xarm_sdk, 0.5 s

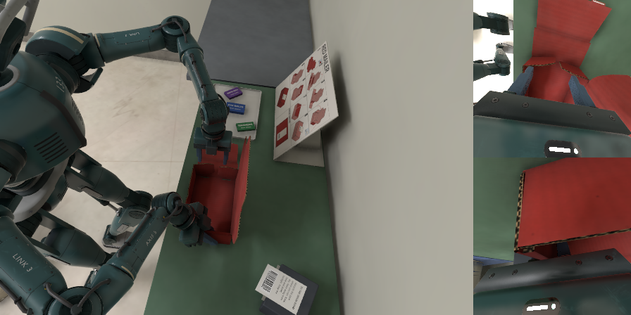R 516 -114 25, 58 -2 -81, -1 100 -3, 16. L 478 119 104, 0 -1 -100, 100 2 0, 71. Base. Camera 549 -448 867, 1 61 -79, 99 10 8
right.set_servo_cartesian([516.0, -113.7, 24.7, -178.1, 35.7, -178.4])
right.set_gripper_position(121)
left.set_servo_cartesian([477.6, 118.9, 103.9, 179.9, 0.5, 91.2])
left.set_gripper_position(551)
base.move(0.0, 0.0, 0.0)

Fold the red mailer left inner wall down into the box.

right.set_servo_cartesian([516.9, -113.9, 20.1, -178.0, 36.2, -178.3])
left.set_servo_cartesian([476.4, 121.1, 103.5, 180.2, 1.0, 92.7])
base.move(0.0, -0.1, 0.0)
